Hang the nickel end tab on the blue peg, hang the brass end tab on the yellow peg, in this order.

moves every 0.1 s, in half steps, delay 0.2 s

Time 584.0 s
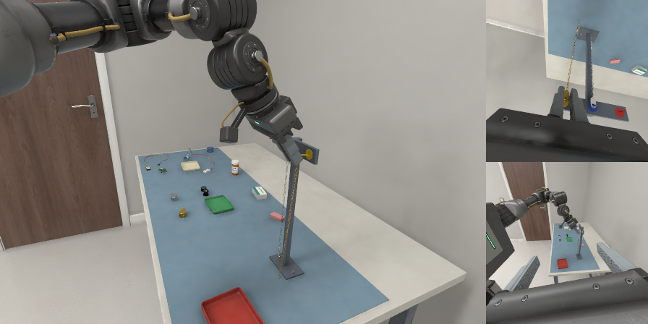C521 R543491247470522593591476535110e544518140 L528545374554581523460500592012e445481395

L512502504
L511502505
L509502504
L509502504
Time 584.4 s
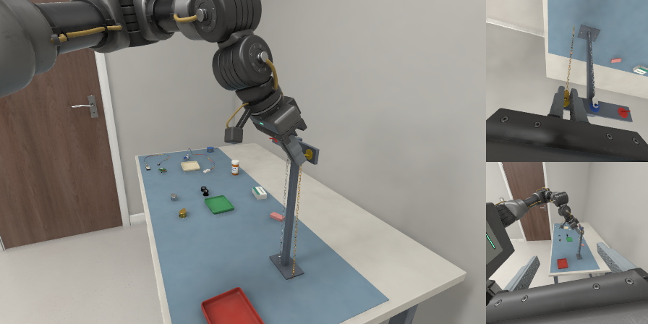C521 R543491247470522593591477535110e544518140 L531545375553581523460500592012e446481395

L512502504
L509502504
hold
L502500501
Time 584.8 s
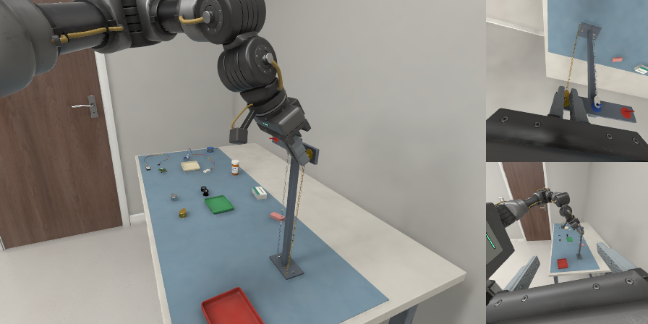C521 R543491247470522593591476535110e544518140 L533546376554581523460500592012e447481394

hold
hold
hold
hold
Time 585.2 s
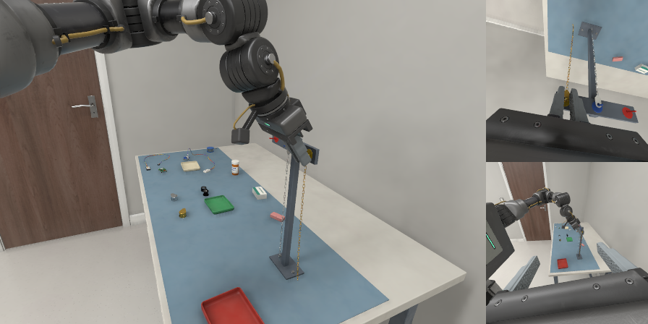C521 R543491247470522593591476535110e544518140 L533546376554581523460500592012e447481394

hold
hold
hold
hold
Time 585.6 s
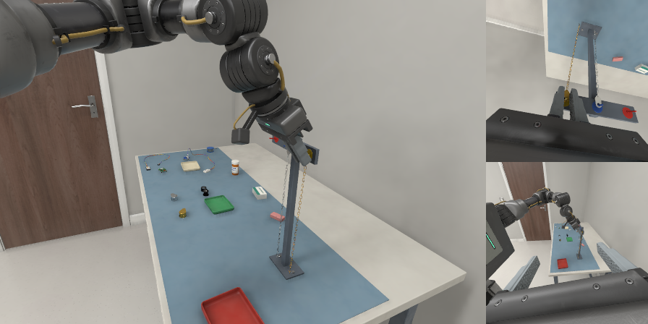C521 R543491247470522593591476535110e544518140 L533546376554581523460500592012e447481394

hold
hold
hold
hold
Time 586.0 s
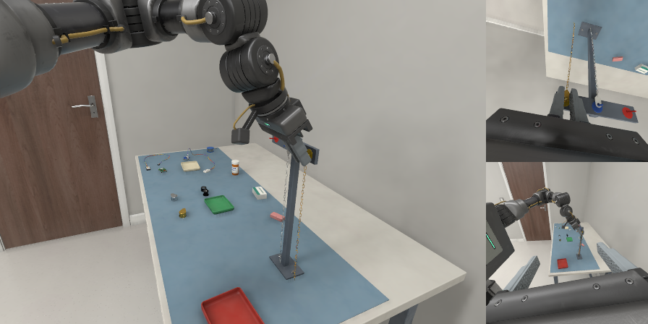C521 R543491247470522593591476535110e544518140 L533546376554581523460500592012e447481394

hold
hold
hold
hold
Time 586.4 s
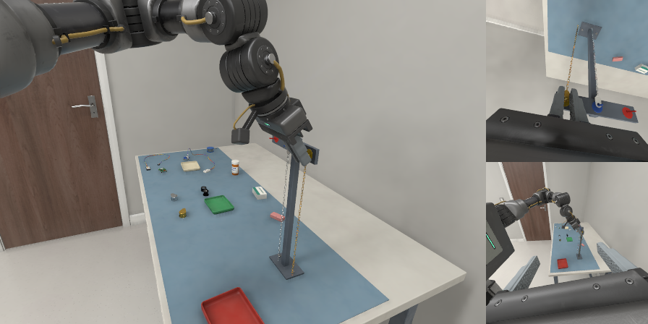C521 R543491247470522593591476535110e544518140 L533546376554581523460500592012e447481394

hold
hold
hold
hold
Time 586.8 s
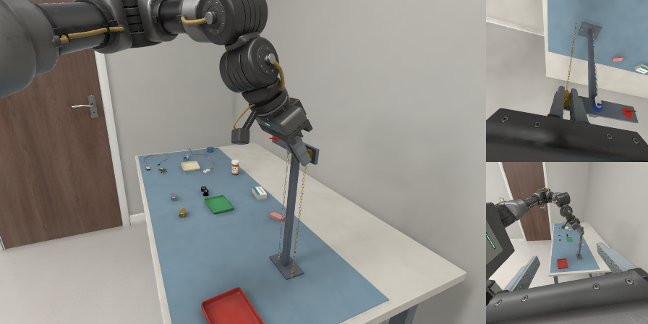C521 R543491247470522593591476535110e544518140 L533546376554581523460500592012e447481394

hold
hold
hold
hold
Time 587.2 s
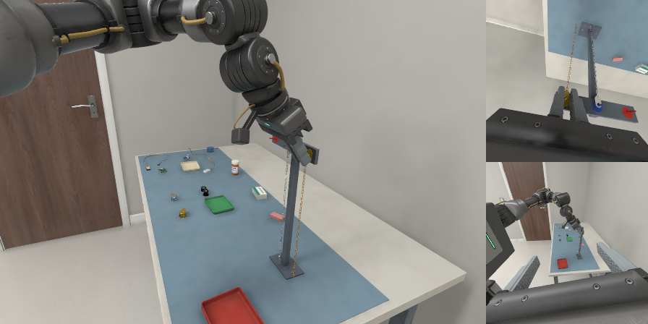C521 R543491247470522593591476535110e544518140 L533546376554581523460500592012e447481394

hold
hold
hold
hold
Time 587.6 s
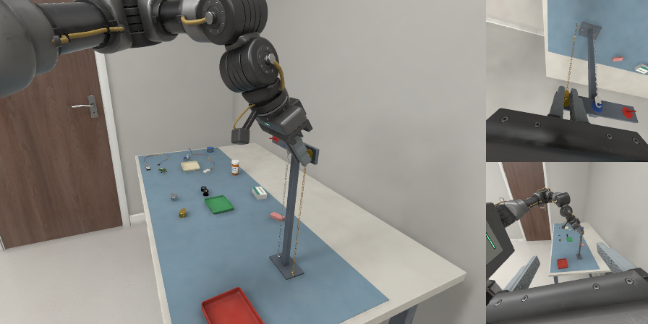C521 R543491247470522593591476535110e544518140 L533546376554581523460500592012e447481394

hold
hold
hold
hold
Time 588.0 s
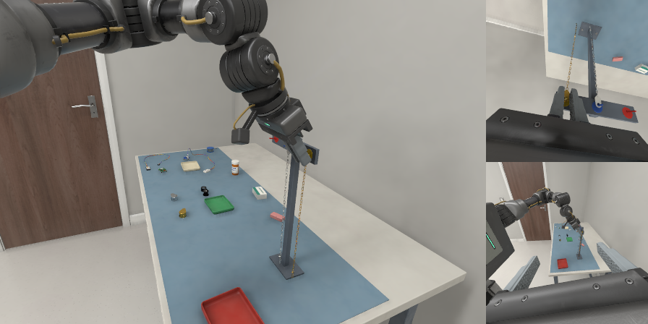C521 R543491247470522593591476535110e544518140 L533546376554581523460500592012e447481394

hold
hold
hold
hold
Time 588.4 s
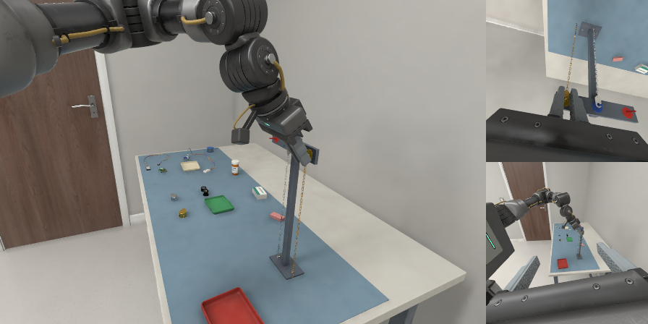C521 R543491247470522593591476535110e544518140 L533546376554581523460500592012e447481394

hold
hold
hold
hold
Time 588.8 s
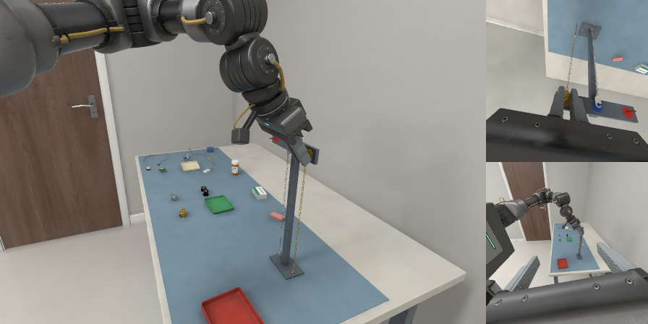C521 R543491247470522593591476535110e544518140 L533546376554581523460500592012e447481394

hold
L498500499500500500512
hold
hold
hold
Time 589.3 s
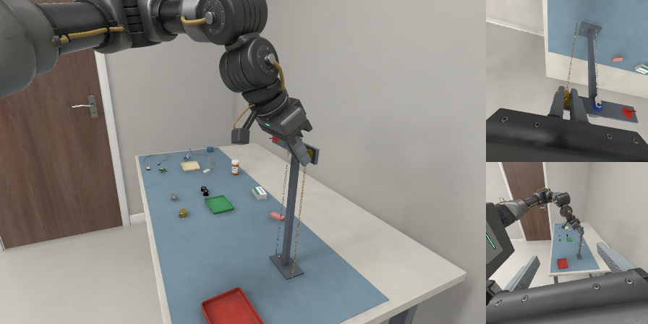C521 R543491247470522593591476535110e544518140 L533546376554581523460500592018e447481394

hold
L496500498
L489498495
L479498489
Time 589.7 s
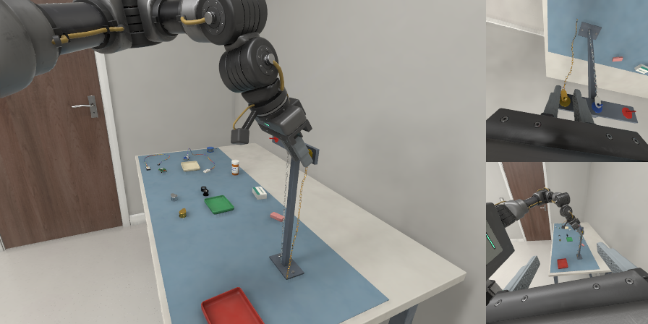C521 R543491247470522593591476535110e544518140 L533546376554581523460500592024e447481394

L467494486500500500514e481492502
L454484480
L443470476500500500536
L436458472e465476498
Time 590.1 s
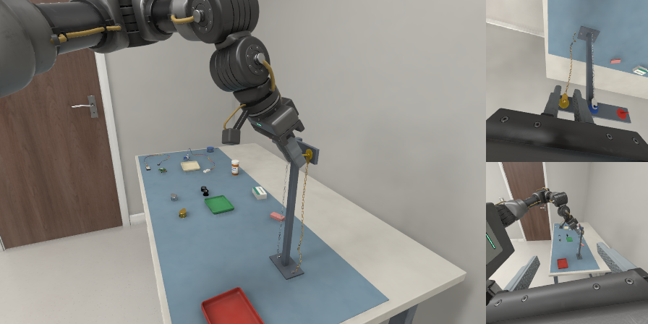C521 R543491248470522593591477535110e544518140 L527544373554581523460500592032e444480395

L436454471500500500524e462460495
L447460476e466456492
L462472483e475466492
L479484492
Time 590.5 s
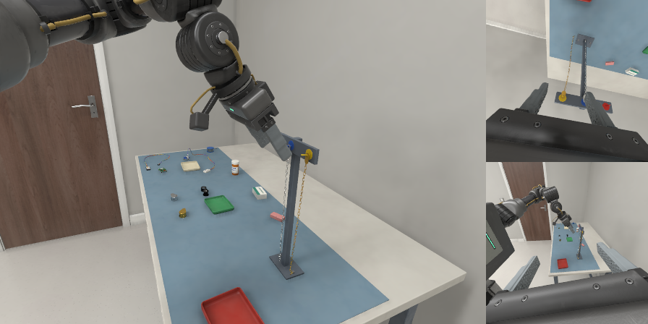C521 R543491247470522593591476535110e544518140 L515536368554581523460500592070e437474394

hold
hold
hold
hold
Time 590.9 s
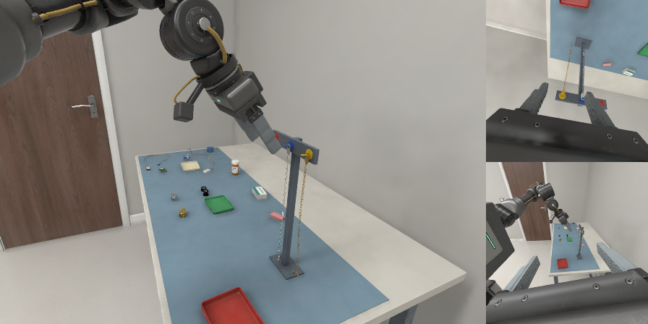C521 R543491247470522593591477535110e544518140 L512534367554581523460500592070e435472394

hold
hold
hold
hold
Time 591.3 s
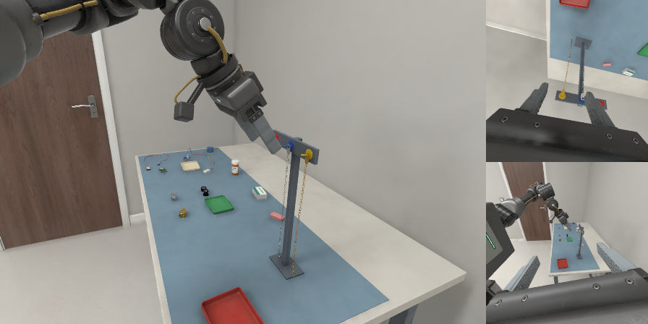C521 R543491247470522593591476535110e544518140 L512534367554581523460500592070e435472394

hold
hold
hold
hold
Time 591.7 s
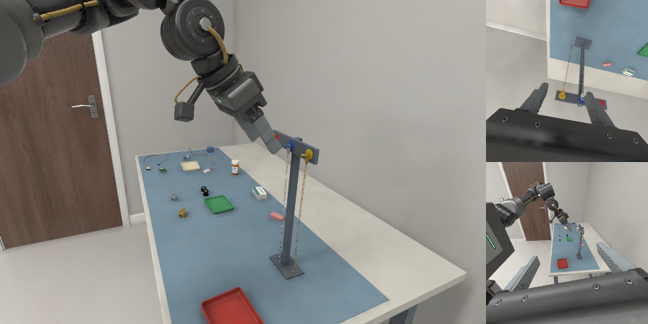C521 R543491247470522593591476535110e544518140 L512534367554581523460500592070e435472394

hold
hold
hold
hold
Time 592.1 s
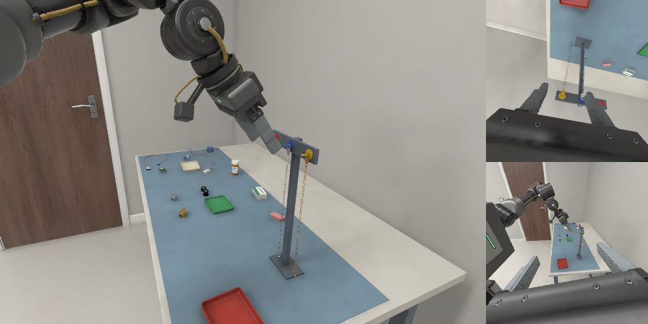C521 R543491247470522593591476535110e544518140 L512534367554581523460500592070e435472394

hold
hold
hold
hold
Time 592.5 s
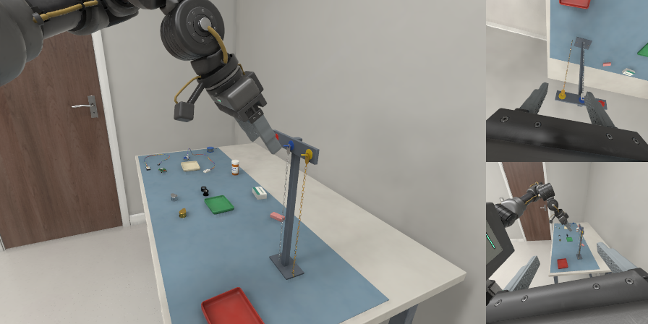C521 R543491247470522593591476535110e544518140 L512534367554581523460500592070e435472394

hold
hold
hold
hold
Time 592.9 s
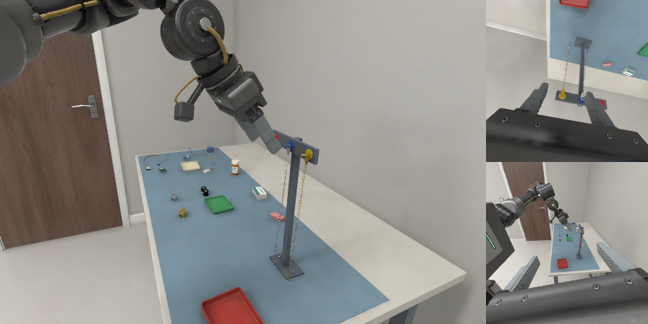C521 R543491247470522593591476535110e544518140 L512534367554581523460500592070e435472394

hold
hold
hold
hold
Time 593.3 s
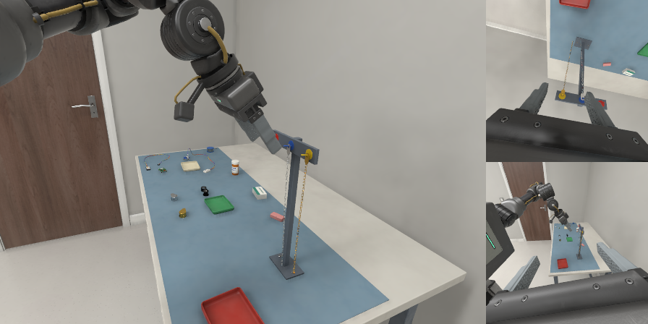C521 R543491247470522593591476535110e544518140 L512534367554581523460500592070e435472394

hold
hold
hold
hold
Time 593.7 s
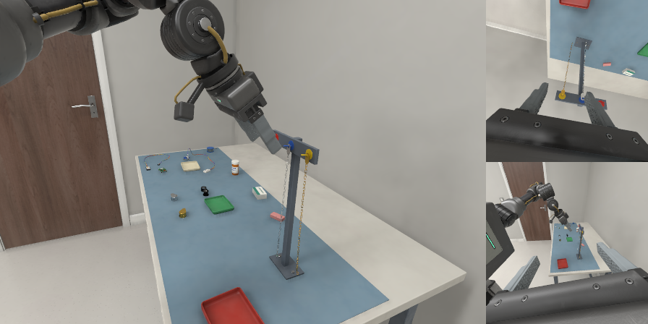C521 R543491247470522593591476535110e544518140 L512534367554581523460500592070e435472394

done
